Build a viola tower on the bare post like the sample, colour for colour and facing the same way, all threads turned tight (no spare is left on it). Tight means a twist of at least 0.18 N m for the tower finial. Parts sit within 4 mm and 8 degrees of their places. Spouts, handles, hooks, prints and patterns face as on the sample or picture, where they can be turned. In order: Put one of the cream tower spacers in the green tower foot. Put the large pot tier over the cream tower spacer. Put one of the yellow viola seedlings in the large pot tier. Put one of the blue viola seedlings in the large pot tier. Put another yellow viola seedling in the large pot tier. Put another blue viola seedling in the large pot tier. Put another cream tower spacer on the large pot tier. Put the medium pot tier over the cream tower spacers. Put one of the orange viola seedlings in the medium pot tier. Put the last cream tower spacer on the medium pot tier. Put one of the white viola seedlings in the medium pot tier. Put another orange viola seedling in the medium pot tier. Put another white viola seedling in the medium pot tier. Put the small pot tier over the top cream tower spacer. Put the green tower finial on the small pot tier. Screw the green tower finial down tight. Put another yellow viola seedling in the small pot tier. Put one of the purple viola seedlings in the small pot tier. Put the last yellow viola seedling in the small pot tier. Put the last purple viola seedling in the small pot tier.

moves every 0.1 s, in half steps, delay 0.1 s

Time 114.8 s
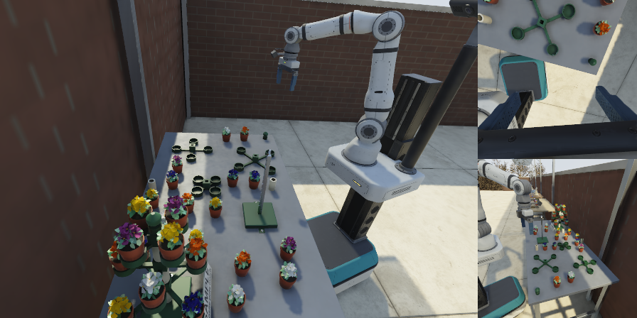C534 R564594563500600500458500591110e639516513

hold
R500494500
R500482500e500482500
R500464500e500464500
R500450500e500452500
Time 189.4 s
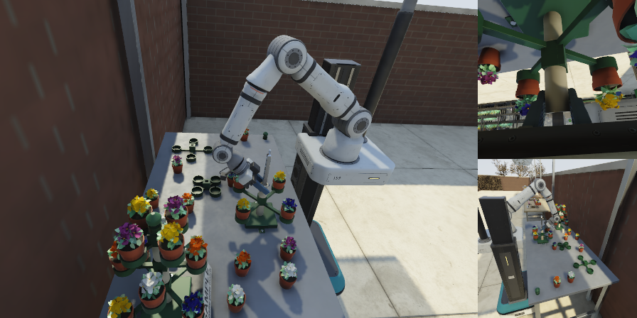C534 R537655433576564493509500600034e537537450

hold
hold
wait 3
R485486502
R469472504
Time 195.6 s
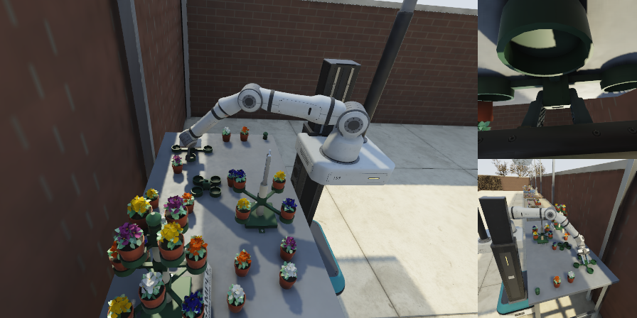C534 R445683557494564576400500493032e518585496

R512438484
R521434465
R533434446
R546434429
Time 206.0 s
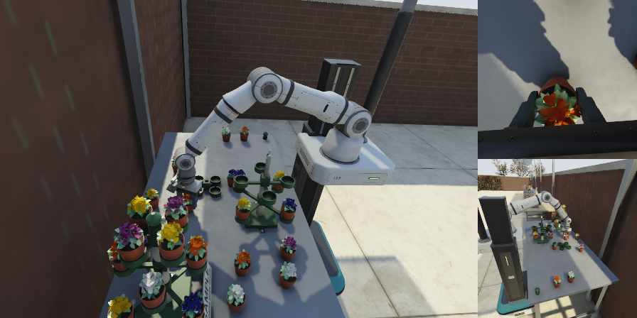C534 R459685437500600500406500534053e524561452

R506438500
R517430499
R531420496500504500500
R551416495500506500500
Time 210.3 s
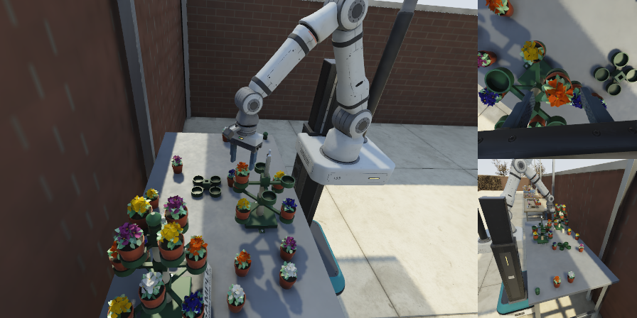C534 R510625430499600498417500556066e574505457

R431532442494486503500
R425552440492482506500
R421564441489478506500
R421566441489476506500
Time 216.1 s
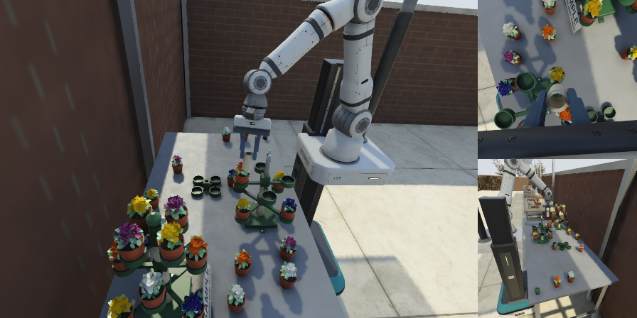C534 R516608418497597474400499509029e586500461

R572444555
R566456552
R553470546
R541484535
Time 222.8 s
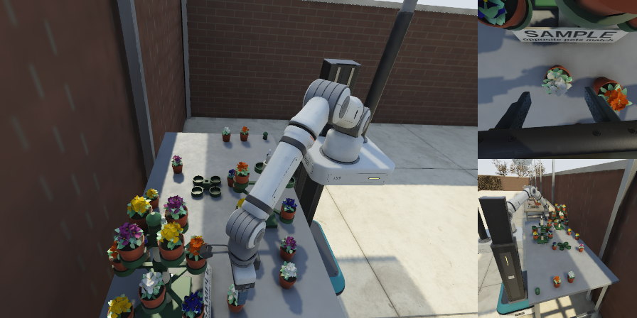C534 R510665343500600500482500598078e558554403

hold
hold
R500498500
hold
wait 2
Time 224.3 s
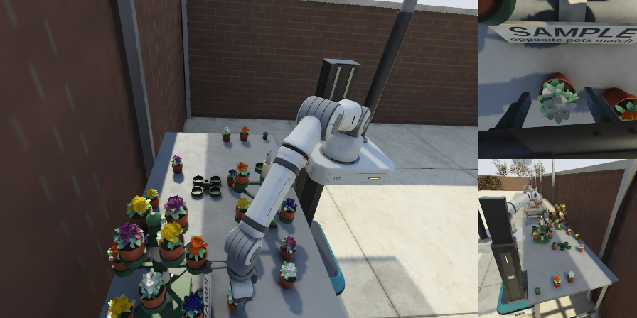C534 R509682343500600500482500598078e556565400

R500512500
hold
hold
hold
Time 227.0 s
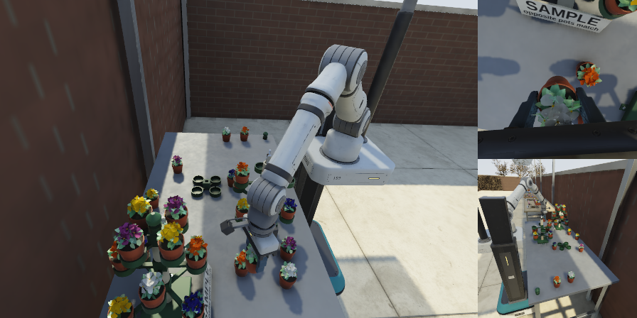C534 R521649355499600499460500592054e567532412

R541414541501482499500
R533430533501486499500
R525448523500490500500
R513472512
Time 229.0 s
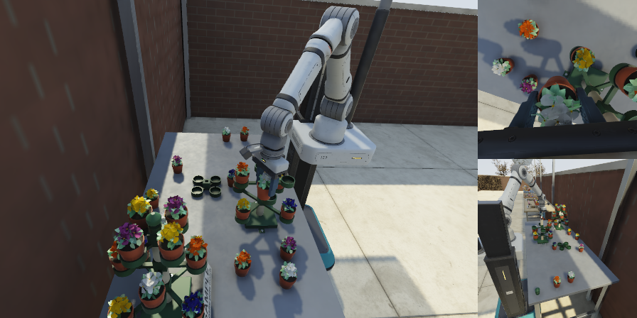C534 R528628403500600499446500584054e575516461

hold
hold
R500500500
hold
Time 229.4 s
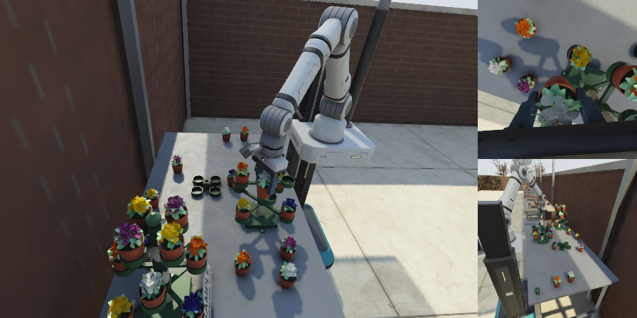C534 R528628404500600500446500584054e575516464

hold
R501500501 B500500500
R508502510500496500500
R516506518500492500500
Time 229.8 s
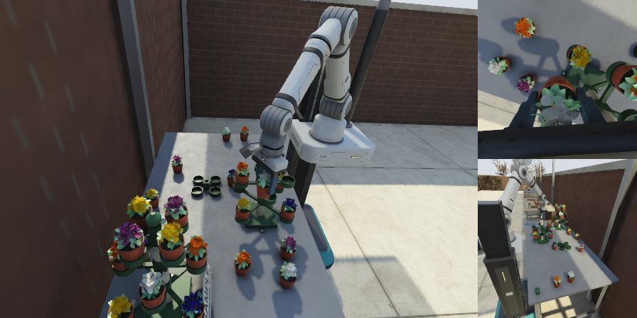C534 R528628404500600500446500584054e575516464

R524510524500488500500
R527512527500484500500
R525512526500486500500
R521510522500488500500
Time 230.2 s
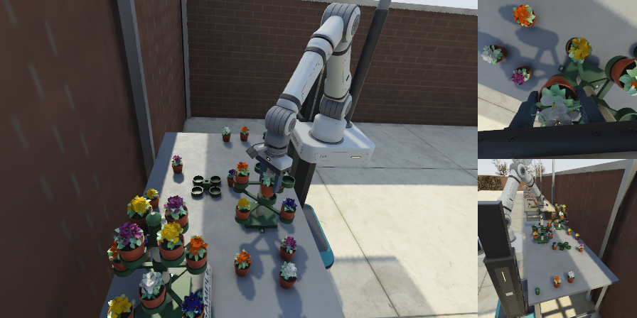C534 R533630409500600500439500579054e577514466

R515506513
hold
hold
hold
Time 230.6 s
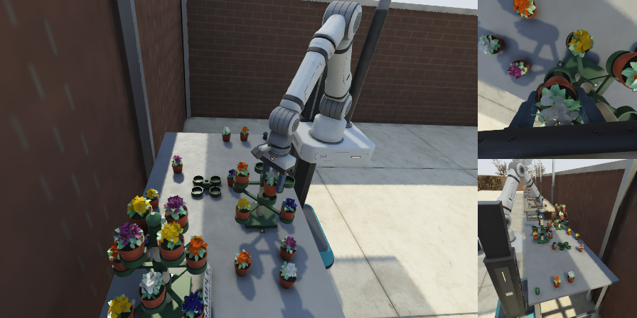C534 R535632411499600500436500577054e578512467

R497510500
R497520500
R499526499
R499524499
R500522500
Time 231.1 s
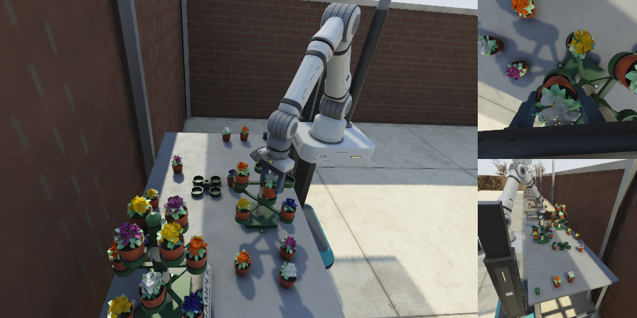C534 R535635411500600500436500577054e577514466

R500520500
R500516500
R500510500500500500512
R501506501
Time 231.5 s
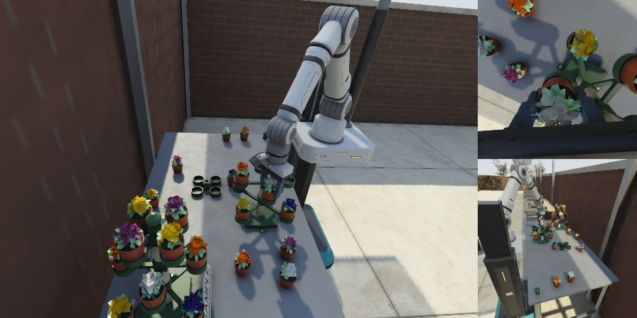C534 R535639411500600500436500577054e575516464

R500502500
hold
hold
hold
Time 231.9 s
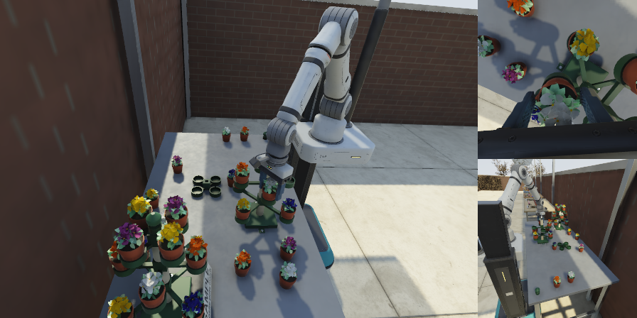C534 R535640411500600500436500577066e575516463

R500480500
R500458500
R500438500
R500434500
R491444492
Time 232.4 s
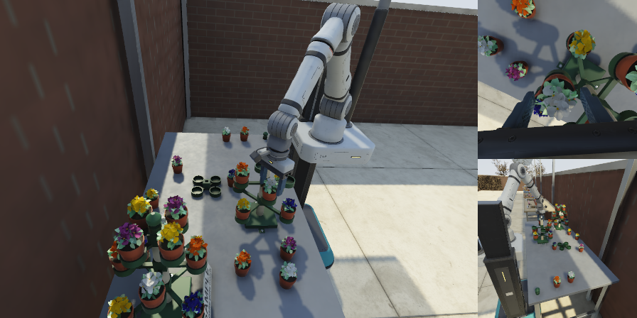C534 R535633411500600500436500577066e577513466

R481462480
R468490460
R461518445500500500512
R459550432
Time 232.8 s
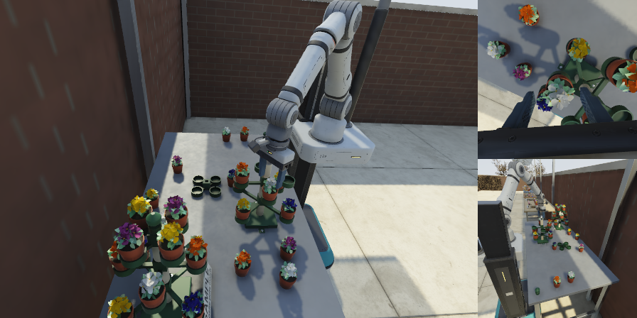C534 R531625407500600500436500577066e578513467

R460572428
R463586428
R467590429
R469592431
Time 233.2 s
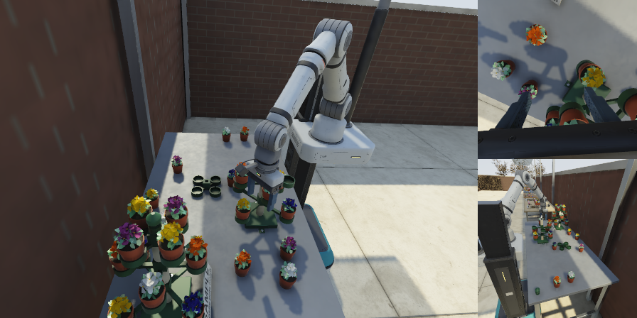C534 R524637393500600500436500577078e569526454

R470590429
R473586432
R476576437
R478562450
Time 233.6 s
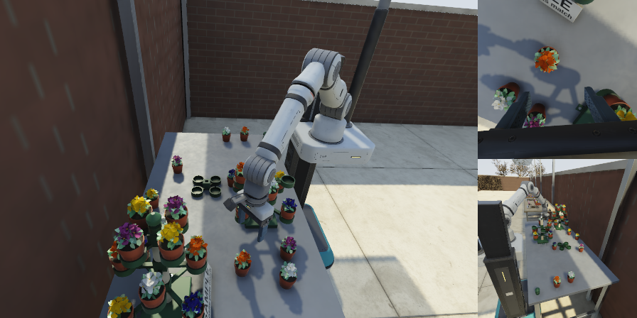C534 R518655379500600500436500577078e563545442

R483546463
R491526481
hold
hold
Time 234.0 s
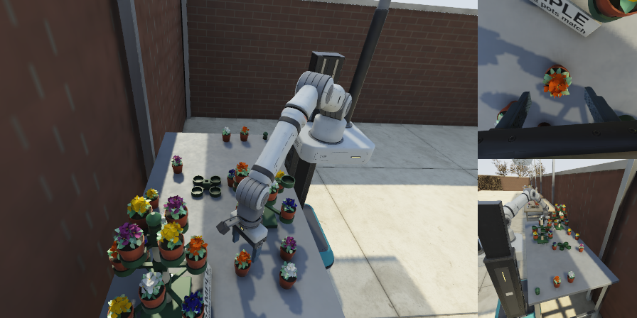C534 R514665371500600500436500577078e560558436

hold
hold
R500514500
R500532500
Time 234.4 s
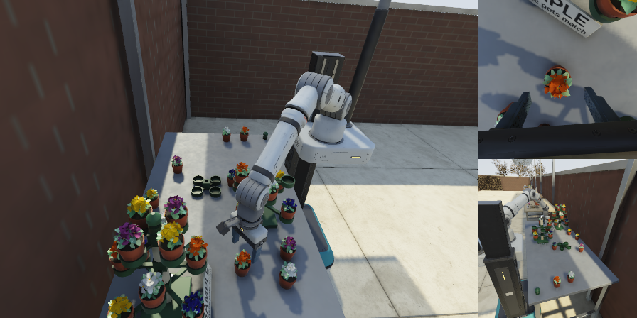C534 R514665371499600500436500577078e560558436

R500550500
R497558500
R499560501
R499558501
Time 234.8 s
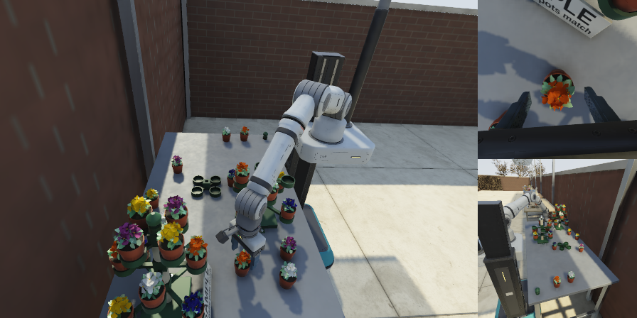C534 R514675371500600500436500577078e559563434

R500546500
R500534500500500500473
R501520501
R500510500
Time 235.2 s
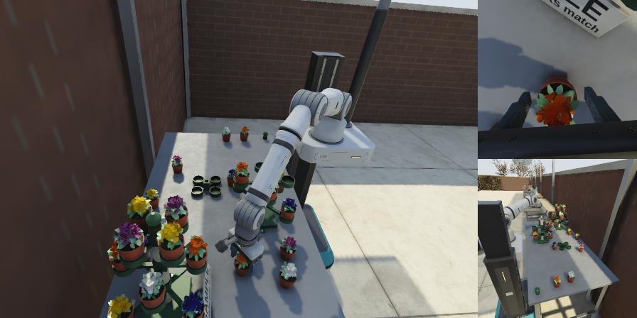C534 R514684371500600500436500577078e558570433

R500504500
R500502500
hold
hold
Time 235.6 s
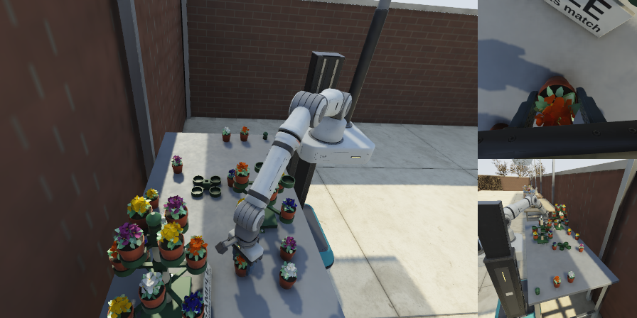C534 R514685371500600500436500577054e557572433

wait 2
R500480500
R501458501
R507440501500498500500
R517434502
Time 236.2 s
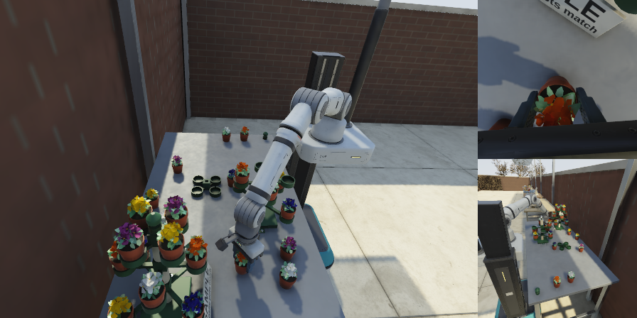C534 R514680371500600500436500577054e558569433

R536426503500496500500
R553420508500494500500
R570416512500494500500
R576414518500494500500
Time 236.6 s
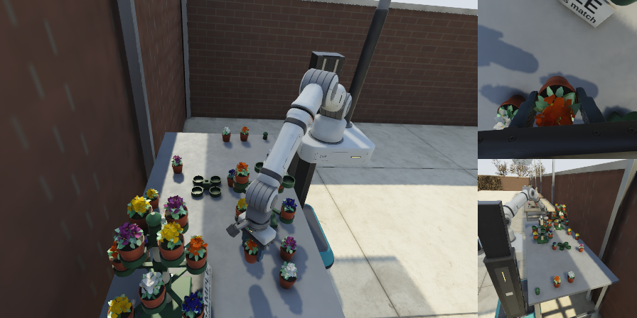C534 R524663372499600499433500574054e565550437

R579416526501492499500
R579418535501490499500
R578426545501490499500
R576432556500490500500
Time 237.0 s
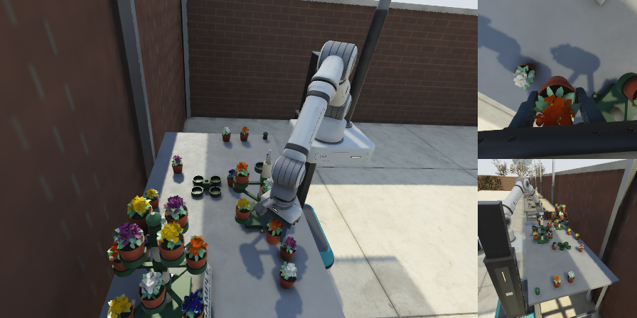C534 R540647379499600499429500570054e576532444

R570440572501490499500
R565446583501490499500
R559456592501490499500
R558464594500490500500
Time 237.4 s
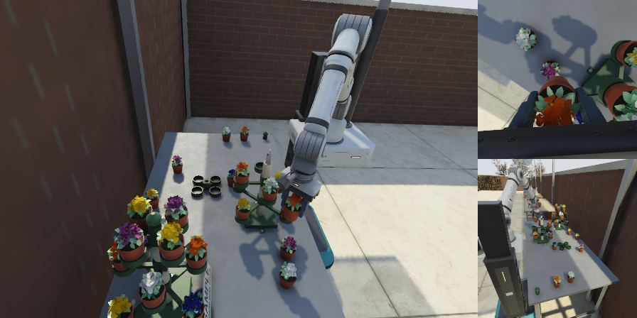C534 R551637393500600499424500566054e583520454

R551470587500492500500
R539474582501494499500
R518484587501494499500
R497492598501494499500
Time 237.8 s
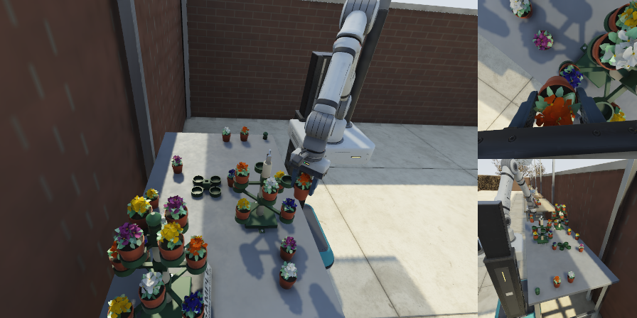C534 R561631410500600499421500561054e590508468

R482498600500494500500
R474502593501494501500
R477504576
R481502556
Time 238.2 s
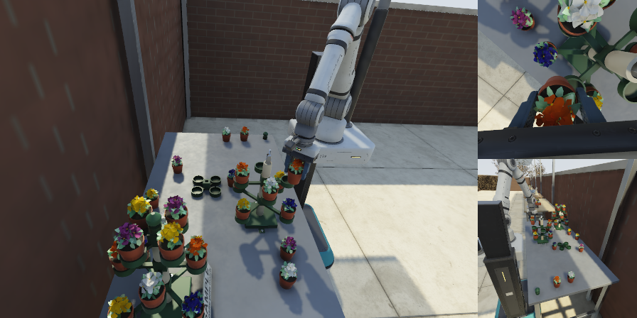C534 R557631429500600499418500558054e591503479

R490500532500498500500
hold
hold
hold
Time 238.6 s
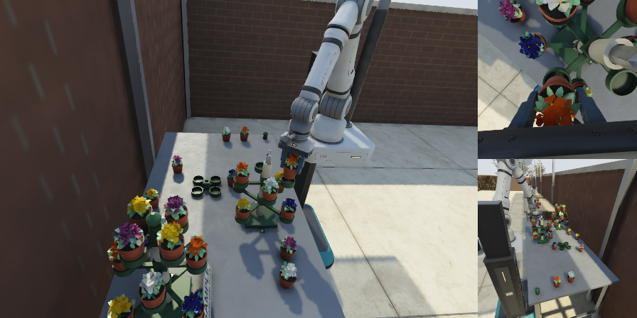C534 R555632435500600499418500557054e591501483

hold
R499510499
R499520499
R499526499
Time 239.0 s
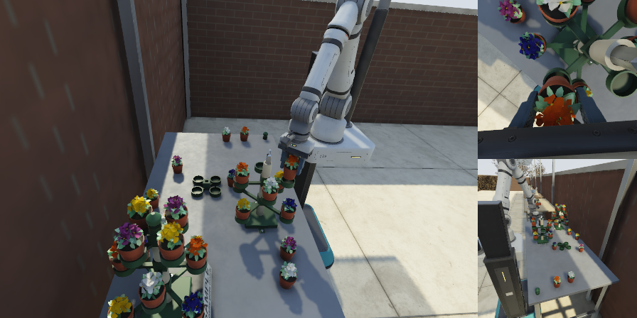C534 R555633435500600499418500557054e590502483

R500524500
R500522500
R500520500
R500516500
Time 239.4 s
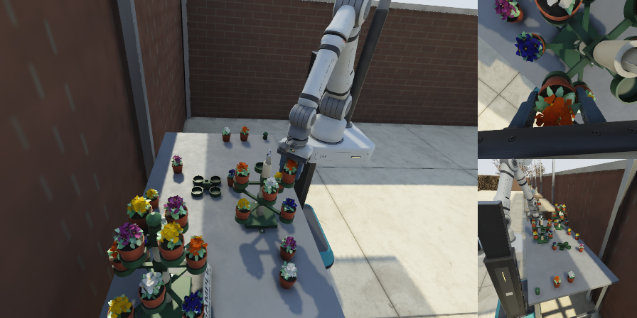C534 R555638435500600499418500557054e588504479

R500510500500500500512
R500506500
hold
hold
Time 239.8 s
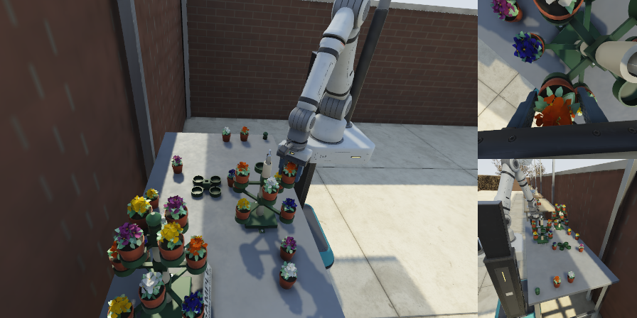C534 R555640435500600499418500557062e586505477

hold
hold
R500480500
R500460500
R500438500
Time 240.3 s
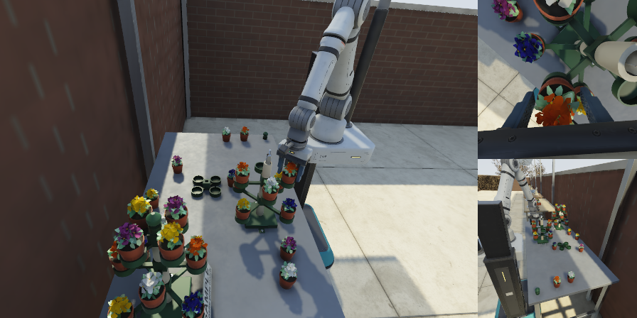C534 R555638434500600500418500557066e587504478

R501430499
R498432487
R495444473500500500512
R492466449
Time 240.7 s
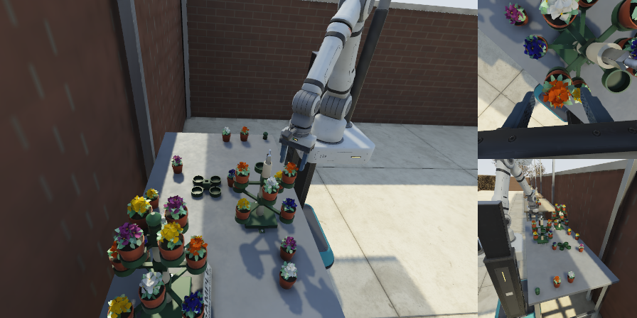C534 R555623432499600499418500557066e594500486

R494484427
R505504415
R516520417
R529538424
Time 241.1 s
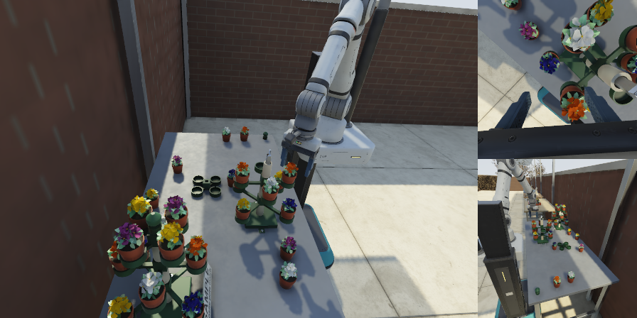C534 R555622419500600500418500557078e592502480

R531552425500498500500
R519562420500494500500
R499566415499490499500
R482566413499488499500
